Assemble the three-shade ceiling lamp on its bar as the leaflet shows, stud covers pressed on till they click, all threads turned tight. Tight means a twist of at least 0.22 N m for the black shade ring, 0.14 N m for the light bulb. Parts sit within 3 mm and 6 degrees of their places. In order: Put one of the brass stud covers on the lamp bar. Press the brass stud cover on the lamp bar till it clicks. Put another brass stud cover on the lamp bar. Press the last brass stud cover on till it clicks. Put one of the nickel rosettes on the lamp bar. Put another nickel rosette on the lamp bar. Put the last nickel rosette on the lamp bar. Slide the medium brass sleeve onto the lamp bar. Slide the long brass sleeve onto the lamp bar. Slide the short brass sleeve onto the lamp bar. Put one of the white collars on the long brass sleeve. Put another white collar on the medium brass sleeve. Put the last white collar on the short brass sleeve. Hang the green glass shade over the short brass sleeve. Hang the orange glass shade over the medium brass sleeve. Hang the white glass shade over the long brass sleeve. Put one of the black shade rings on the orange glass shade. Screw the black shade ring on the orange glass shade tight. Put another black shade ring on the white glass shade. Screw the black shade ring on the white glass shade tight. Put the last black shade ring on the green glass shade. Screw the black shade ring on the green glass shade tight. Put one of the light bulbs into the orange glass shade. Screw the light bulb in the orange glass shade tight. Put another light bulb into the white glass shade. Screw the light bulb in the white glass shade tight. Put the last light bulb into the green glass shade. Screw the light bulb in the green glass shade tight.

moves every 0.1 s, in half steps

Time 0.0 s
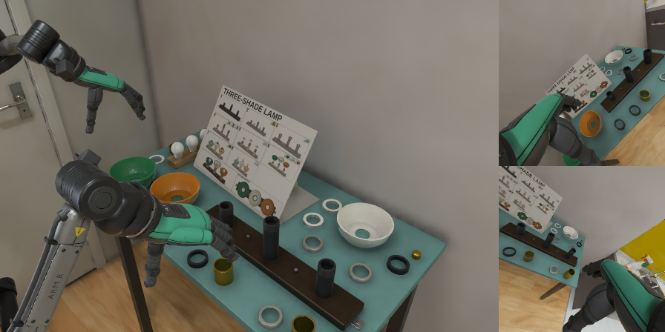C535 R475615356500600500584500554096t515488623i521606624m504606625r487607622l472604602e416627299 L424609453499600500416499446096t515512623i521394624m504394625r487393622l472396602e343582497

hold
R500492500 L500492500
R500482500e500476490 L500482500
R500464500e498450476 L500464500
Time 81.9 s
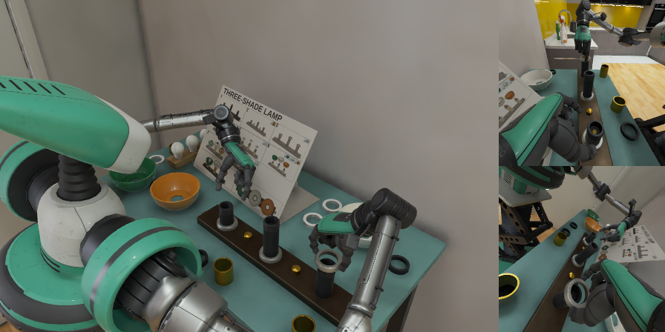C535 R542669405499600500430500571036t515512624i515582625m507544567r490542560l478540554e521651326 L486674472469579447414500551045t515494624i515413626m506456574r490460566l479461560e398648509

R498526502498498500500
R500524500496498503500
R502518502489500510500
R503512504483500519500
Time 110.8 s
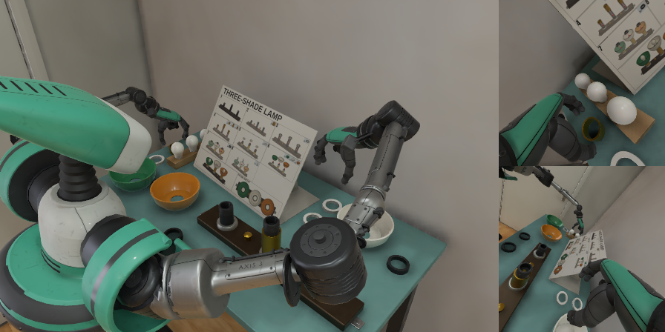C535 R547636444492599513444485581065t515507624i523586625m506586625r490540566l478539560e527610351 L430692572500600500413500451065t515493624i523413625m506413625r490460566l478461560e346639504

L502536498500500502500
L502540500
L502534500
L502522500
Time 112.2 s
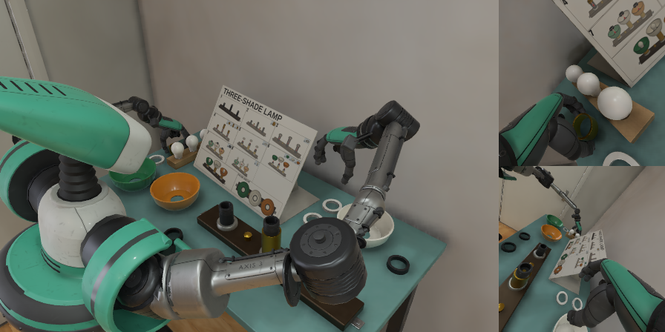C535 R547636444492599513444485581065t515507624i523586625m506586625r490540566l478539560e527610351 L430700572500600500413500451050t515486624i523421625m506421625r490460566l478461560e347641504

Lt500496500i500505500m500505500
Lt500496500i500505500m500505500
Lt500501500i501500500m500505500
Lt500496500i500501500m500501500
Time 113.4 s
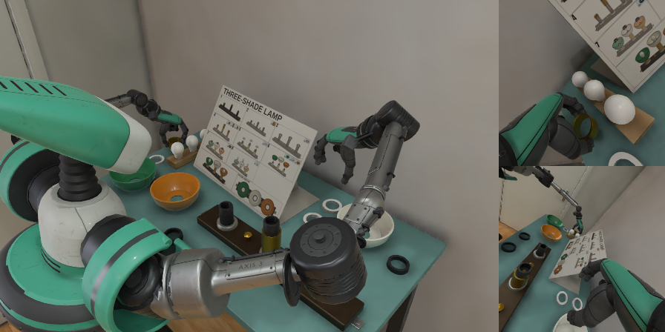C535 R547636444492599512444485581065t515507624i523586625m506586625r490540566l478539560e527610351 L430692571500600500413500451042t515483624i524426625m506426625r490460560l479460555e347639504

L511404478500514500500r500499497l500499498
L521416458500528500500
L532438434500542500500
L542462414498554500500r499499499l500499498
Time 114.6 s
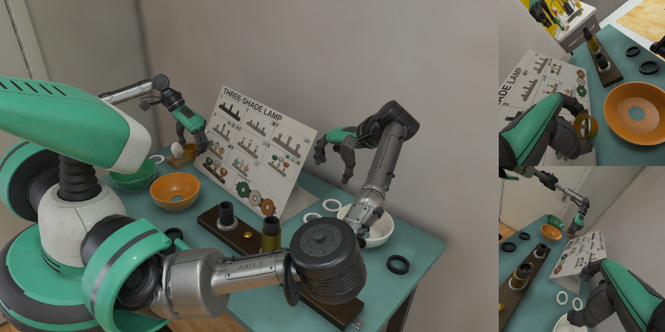C535 R547636444492599512444485581065t515507624i523586625m506586625r490540566l478539560e527610351 L455672521500600501418500557042t515483624i524426625m506426625r490458556l478458551e360639509

L553496394498568500500
L553494392500568500500
L553496392500568500500
L555496392500568500500
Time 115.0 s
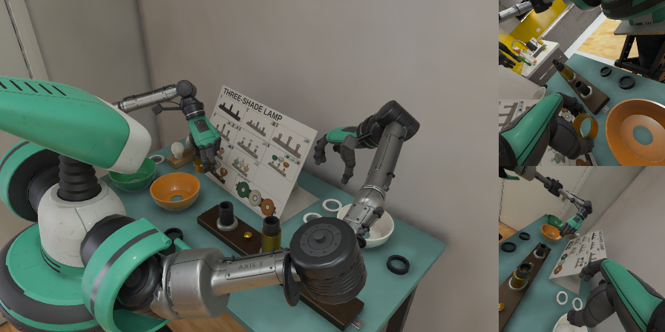C535 R547636444492599512444485581065t515507624i523586625m506586625r490540566l478539560e527610351 L465671499500600501454499589042t515483624i524426625m506426625r490458556l478458551e377641512

L555496394498566500500e609502496
L553496394498566502500e613496487
L550496398500564502500e612494479
L547498403500560500500
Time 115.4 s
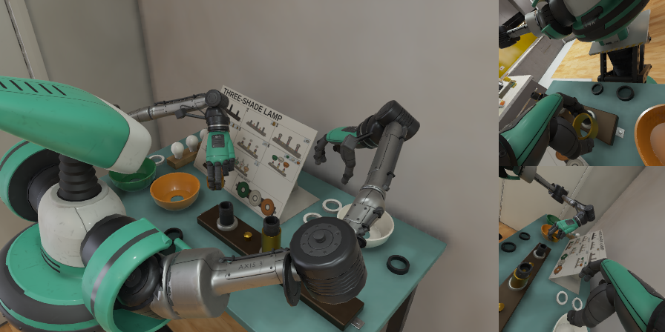C535 R547636444492599512444485581065t515507624i523586625m506586625r490540566l478539560e527610351 L476670477499600500499500600042t515483624i524426625m506426625r490458556l478458551e400641510

L538502421500550498500
L527502445500534498500
L513502471500518500500
L504500489
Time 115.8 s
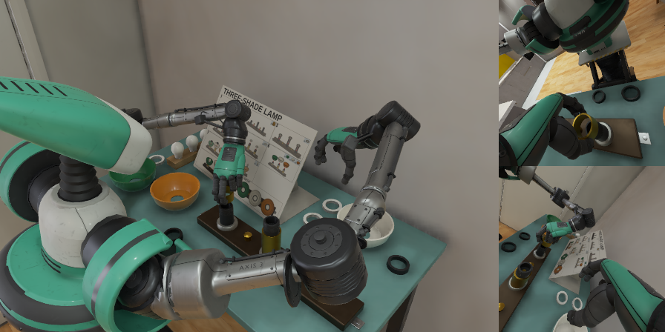C535 R547636444492599513444485581065t515507624i523586625m506586625r490540566l478539560e527610351 L482671465500600500525500597042t515483624i524426625m506426625r490458556l478458551e413641505

L500500498500502500500
hold
hold
L500506500
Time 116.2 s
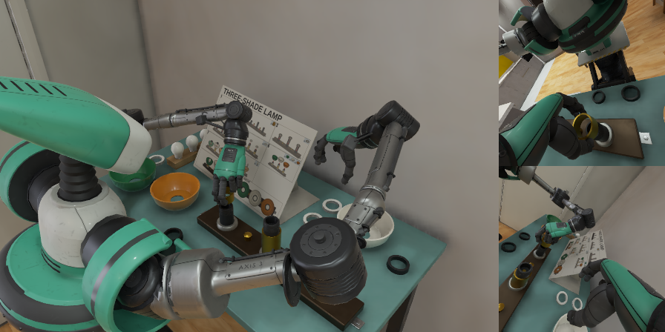C535 R547636444492599513444485581065t515507624i523586625m506586625r490540566l478539560e527610351 L482671465500600500526500597042t515483624i524426625m506426625r490458556l478458551e414641504

L500516498
L500524498
L500528498
L500528500
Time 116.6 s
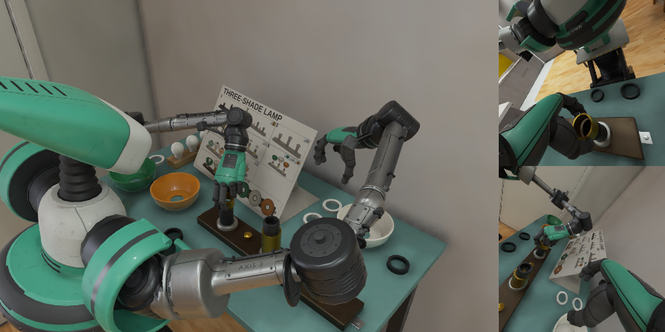C535 R547636444492599512444485581065t515507624i523586625m506586625r490540566l478539560e527610351 L482676464500600500526500596042t515483624i524426625m506426625r490458556l478458551e413643504

L500530500
L500538500e496510499
L500548498e494514499
L500550500
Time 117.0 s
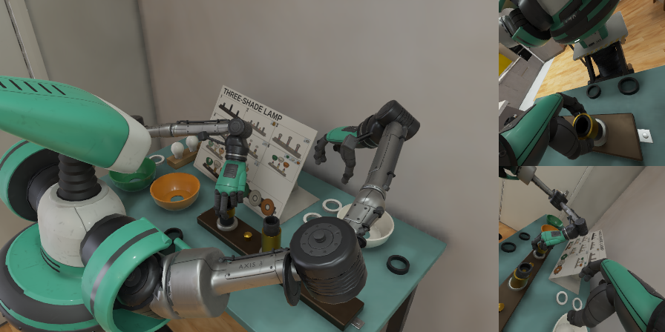C535 R547636444492599513444485581065t515507624i523586625m506586625r490540566l478539560e527610351 L482685464500600500526500597042t515483624i524426625m506426625r490458556l478458551e413646504

L500548500
L500534500
L500520500
hold
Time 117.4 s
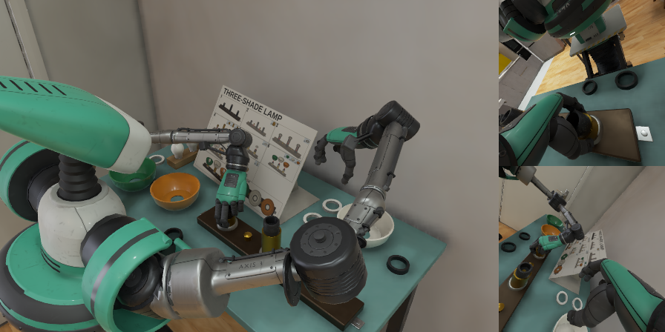C535 R547636444492599512444485581065t515507624i523586625m506586625r490540566l478539560e527610351 L482691464500600500526500597042t515483624i524426625m506426625r490458556l478458551e412649504

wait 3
Lt501491499i500505499m500504499
Lt500501500i500501500m500501500
L500496500i500499500m500499500
Lt500501500i500498500m500498500
Lt500501500i500497500m500497500
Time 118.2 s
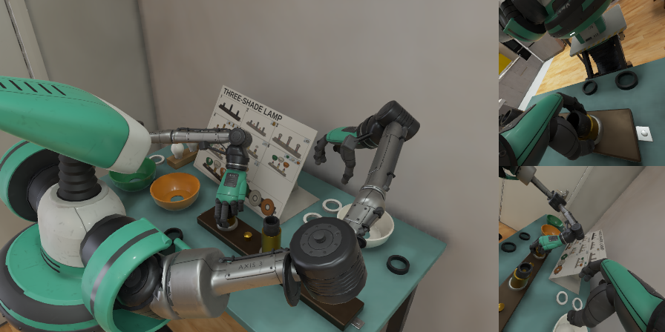C535 R547636444492599513444485581065t515507624i523586625m506586625r490540566l478539560e527610351 L482691464500600500526500597046t515485624i524424625m506425625r490458556l478458551e412649504

Lt500502500i500497500m500497500
Lt500508500i500492500m500491500r500500503l501502502
Li500491500m500491500r500501504l501503503
Lm500493500r500503504l500502505
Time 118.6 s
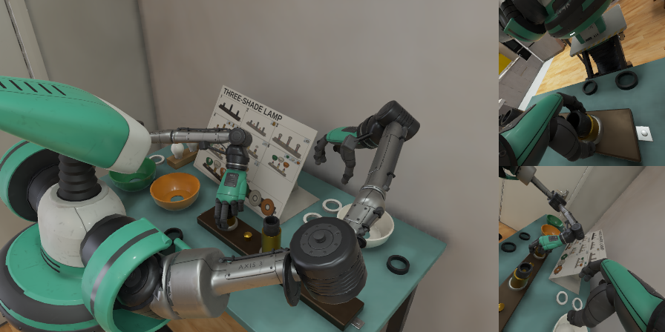C535 R547636444492599513444485581065t515507624i523586625m506586625r490540566l478539560e527610351 L482690464500600500526500597060t515491624i524417625m506417625r490458558l479460553e412649504

Lt500502500r500501505
R500500500500502500500t500497500i500503500m500503500 L498498500l500500502
R499510504500506500500i500504500m500504500 L498490500r500500504l501500502
R498524511498514500500 L500478500r500500502
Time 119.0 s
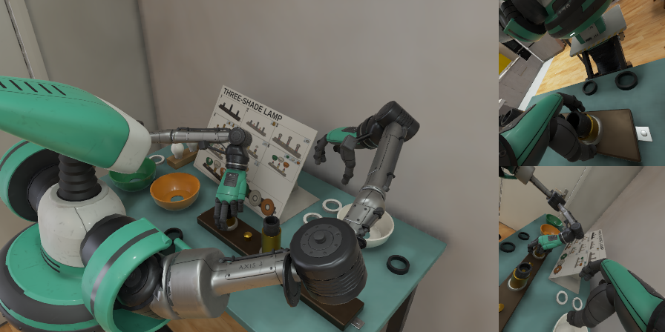C535 R547636445492599513445485582069t515505625i523589625m506589625r490540566l478539560e527610350 L482690464500600500526500597065t515493624i524414625m506414625r490459563l478461557e412649504

R497546519496524499500 L500458500r500500502l501500502
R496564527495536497500 L500442502500498500500r500500502l500500502
R494582536493546497500e499504484 L500430510498492500500e497466509
R493594542493554497500e499500494 L500424522498482500500
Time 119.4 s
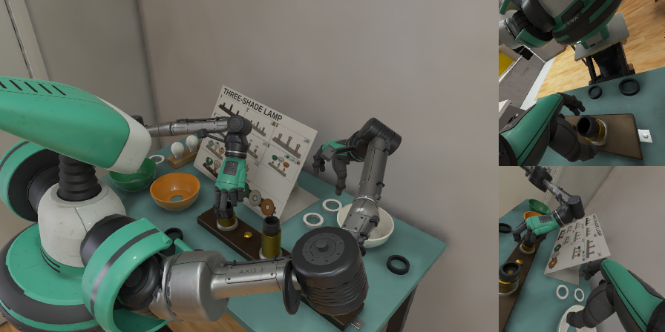C535 R547649450496599510465489593072t515504624i523590625m506590625r490540566l478539560e527612348 L482679465500600500524500597065t515493624i524414625m506414625r490460566l479461559e412645505

R493602546493556497500e499494506 L499432543496468501500
R493604546493556497500e503500518 L499442557494454501500
R495604543493554497500e509514531 L500458573492442499500
R495604543494552499500e511520541 L501466581492436499500
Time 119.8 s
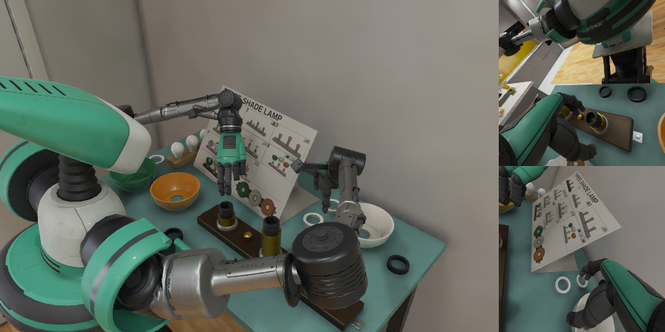C535 R546670459500600505503495600072t515504624i523590625m506590625r490540566l478539560e528612351 L482667476500600496494504600065t515493624i524414625m506414625r490460566l478461559e405640508

R494598548494550499500e511524553 L502470587491432497500
R494590550494544501500e509524565 L500470587491432497500
R496568547496534501500e506524562 L500470587493432495500
R499548543498524498500e501516555 L500470583493434495500e463498510
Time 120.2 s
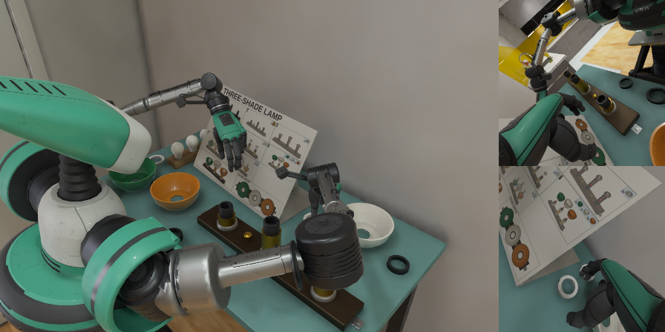C535 R545688468499600500533500594072t515504624i523590625m506590625r490540566l478539560e530617363 L483661493505599491449510586065t515493624i524414625m506414625r490460566l478461559e392638512

R499528533500514498500 L498476571495440495500e444496505
R500508524 L498476559497448494500e452486504
R498502511 L497486543499462496500e464490502
R499500504 L501490528499476496500
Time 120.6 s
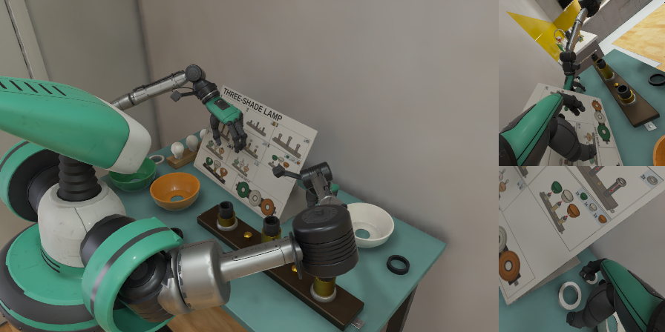C535 R545692473500600500539500592072t515504624i523590625m506590625r490540566l478539560e529619369 L483657505510599491424514563065t515493624i524414625m506414625r490460566l478461559e383637512

R500498502500502500500
L501500504
L500500500500500500500
hold
hold
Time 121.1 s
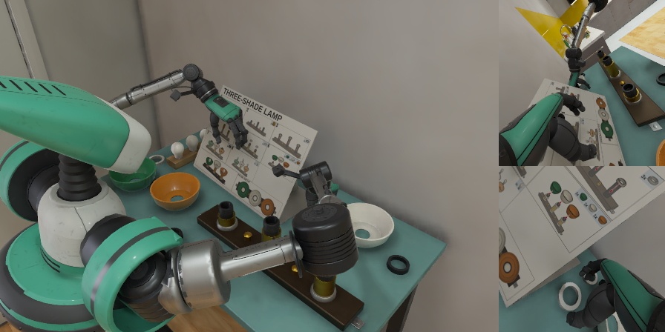C535 R545691473500600500539500592072t515504624i523590625m506590625r490540566l478539560e529618370 L484656508512599491419515557065t515493624i524414625m506414625r490460566l478461559e382637512

hold
R500510498
R500522498500498500500
R498536498
R498538500
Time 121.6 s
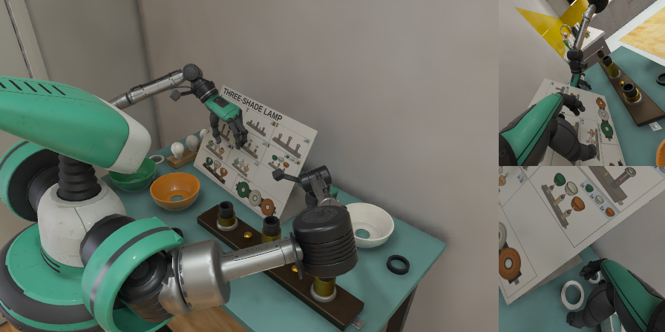C535 R545695473500600500539500592072t515504624i523590625m506590625r490540566l478539560e530620370 L484656508512599491419515557065t515493624i524414625m506414625r490460566l478461559e382637512

R498532500
R500520500
hold
R500504498
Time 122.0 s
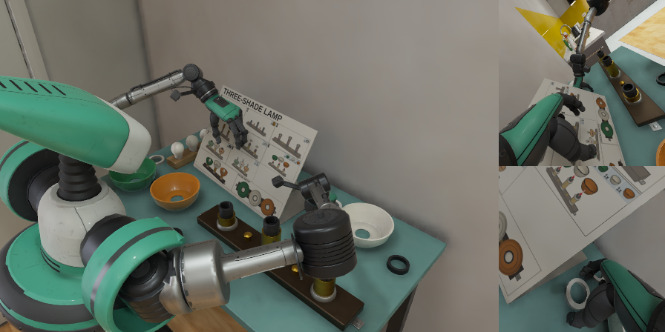C535 R545700473500600500539500592072t515504624i523590625m506590625r490540566l478539560e530622371 L484656508512599491419515557065t515493624i524414625m506414625r490460566l478461559e382637512

hold
hold
R500500500t500503500i500498500m500497500
R500500500500500500500t500505500i500495500m500495500
hold
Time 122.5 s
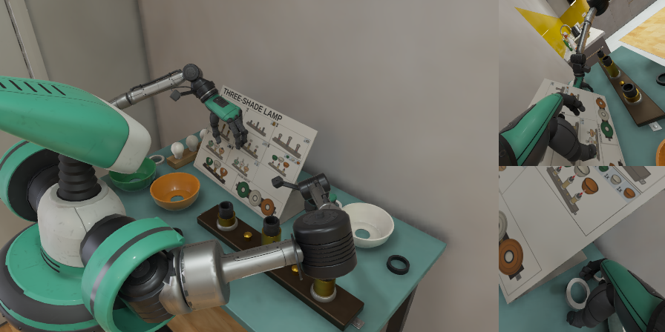C535 R545700473500600500539500592067t515506624i523588625m506589625r490540566l478539560e530622371 L484656508512599491419515557065t515493624i524414625m506414625r490460566l478461559e382637512

Rt500504500i500495500m500495500
Rt500504500i500495500m500495500
Rt500504500i500495500m500495500
Rt500504500i500495500m500495500
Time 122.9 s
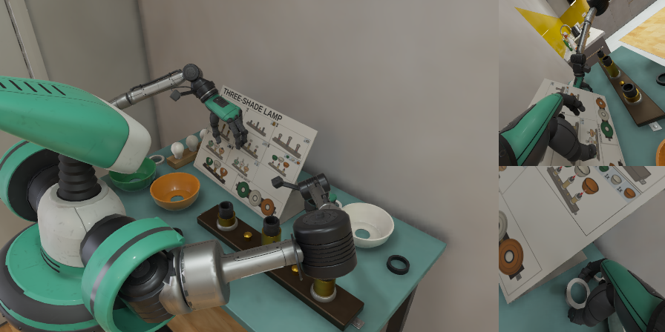C535 R545700473500600500539500592057t515511624i523582625m506583625r490540566l478539560e530622371 L484656508512599491419515557065t515493624i524414625m506414625r490460566l478461559e382637512

Rt500504500i500499500m500495500
Rt500499500m500495500
Rt500503500i500498500m500499500
Rt500508500i500496500m500498500r500500497l501501498
Rt500510499
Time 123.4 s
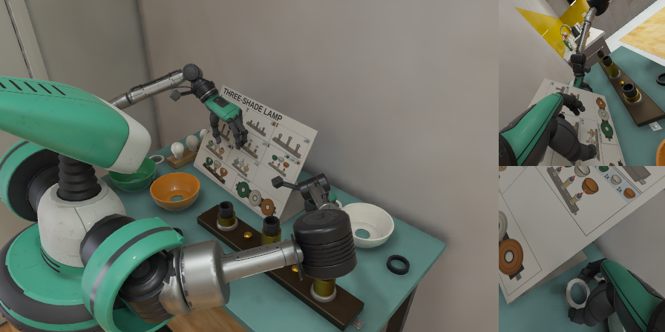C535 R545700473500600500539500592054t515511625i524581626m506580625r490540565l479539558e530622371 L484656508512599491419515557065t515493624i524414625m506414625r490460566l478461559e382637512

Rt500510499i500496499m500497499r500500497l501501497
R500496500i500495499m500496499r500500497
R500488498m500495499l500500498
R499474494r500500497l500500498
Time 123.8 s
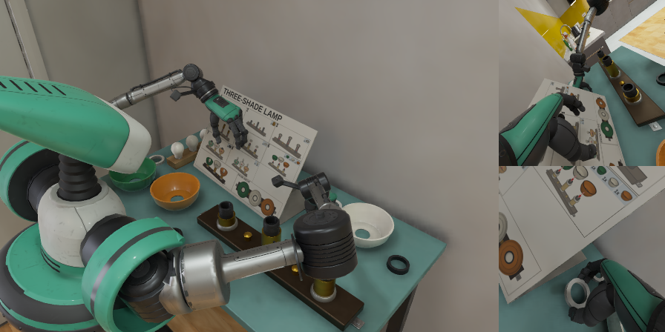C535 R545699473500600500539500592053t515512624i524580625m506580625r490540561l479540556e530622371 L484656508512599491419515557065t515493624i524414625m506414625r490460566l478461559e382637512

R498460486500502500500e499478480
R491444471500510500500t501509499i499495500r500501497l500501498e498468466
R483434456500520500500e496464450
R468426444500532500500r500501497l500501498e492460442
